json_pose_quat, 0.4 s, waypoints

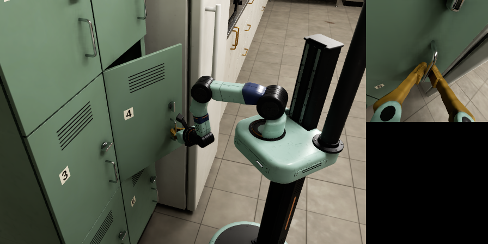R 218 -361 779, 11 -90 -43, -99 -12 0, 5. Camera 676 606 1597, -37 -72 -58, -89 45 0
{"arm": {"position": [0.218, -0.361, 0.779], "rotation": [0.356, 0.632, -0.560, 0.400], "gripper": 0.005}}

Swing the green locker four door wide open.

{"arm": {"position": [0.217, -0.269, 0.779], "rotation": [0.408, 0.551, -0.639, 0.351], "gripper": 0.006}}
